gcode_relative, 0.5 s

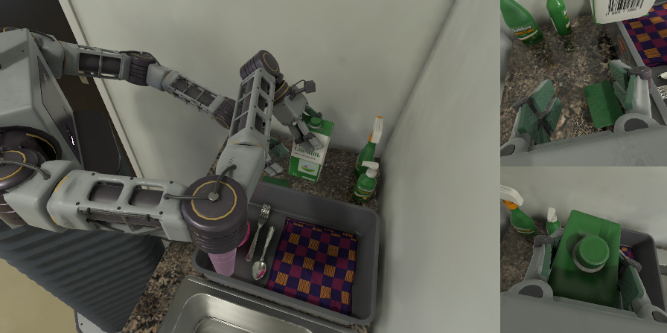R 688 -279 323, 46 -56 -69, -77 -64 -1, 59. L 657 -162 124, 50 -56 -66, -69 -72 9, 82. Camera 260 -733 893, 30 58 -76, 89 -45 0

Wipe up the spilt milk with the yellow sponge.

T1 G91 G1 X0.0 Y0.0 Z0.0 A0.0 B0.0 C0.0 S48.8
T2 G91 G1 X-6.8 Y-13.1 Z-43.4
